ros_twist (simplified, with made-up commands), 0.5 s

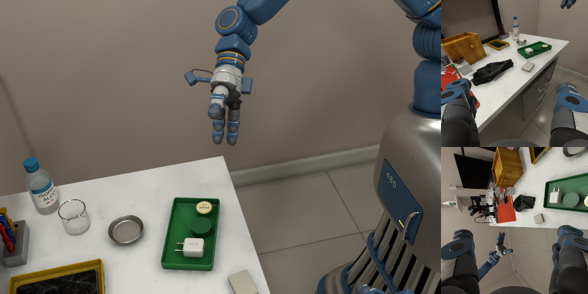R 590 -50 1031, 36 79 -50, -21 -45 -87, 115, tips 0 -72 116, 15 70 117, -15 70 117. L 471 347 906, 70 -62 -36, -69 -73 -7, 115, tips 0 72 116, 15 -71 117, -15 -71 117. Camera 730 690 1628, -14 -74 -66, -97 22 -4

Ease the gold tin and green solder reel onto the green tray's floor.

finished: true
